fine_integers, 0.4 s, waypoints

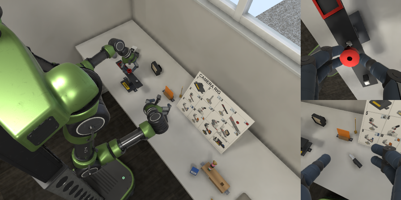R 473 -221 1088, 75 14 -64, 18 -98 0, 69, tips 0 -44 146, 12 42 147, -12 42 147. L 609 132 973, -5 4 -100, 69 -72 -6, 23, tips 0 20 145, 12 -20 146, -12 -20 146. Base. Camera -44 -564 2124, 41 33 -85, 62 -78 0
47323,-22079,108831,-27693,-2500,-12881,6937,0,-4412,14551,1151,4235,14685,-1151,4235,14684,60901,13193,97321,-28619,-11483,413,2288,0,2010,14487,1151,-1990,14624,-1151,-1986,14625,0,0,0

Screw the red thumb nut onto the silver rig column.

47342,-22035,108833,-27697,-2502,-12875,6958,0,-4417,14485,1151,4269,14686,-1152,4269,14686,61240,14285,95916,-28733,-11141,287,794,0,71,13762,1152,-421,14061,-1151,-223,13947,4,-1,1
